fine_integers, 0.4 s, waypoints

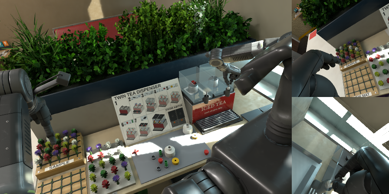R 471 -441 1052, -1 -5 -100, -22 -98 5, 0, tips 15 37 124, 16 54 126, 6 45 63, -10 43 56, -22 42 51. L 378 463 1313, 0 0 -100, -100 0 0, 96, tips 15 12 123, 21 -106 124, 4 -106 125, -13 -107 122, -28 -104 102. Base. Camera -143 393 1670, 74 -36 -56, -51 -85 -13
47137,-44122,105235,30746,-3373,-14,0,1528,3710,12408,1627,5377,12566,623,4496,6300,-973,4257,5571,-2192,4191,5062,37750,46305,131291,22202,-22204,12,9600,1502,1196,12309,2110,-10564,12424,398,-10617,12530,-1255,-10692,12153,-2814,-10436,10223,0,0,0

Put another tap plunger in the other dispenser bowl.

47134,-44095,104143,30753,-3369,0,0,1624,4540,12154,1754,4491,12258,622,4490,6279,-989,4205,5628,-2157,4165,5107,37747,46317,131304,22209,-22209,19,9600,1502,1196,12309,2110,-10564,12424,398,-10617,12530,-1255,-10692,12153,-2814,-10436,10223,-11,-4,0
